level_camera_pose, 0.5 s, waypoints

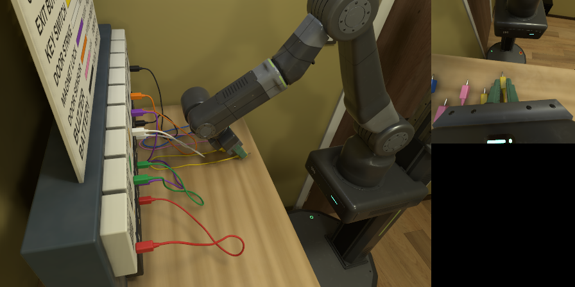R 116 622 636, 59 80 13, 37 -12 -92, 13. Camera 643, 5 68 73, 100 -7 0
R529655409559580513537488408013

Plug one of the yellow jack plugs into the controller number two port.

R526623406558580516543487411000
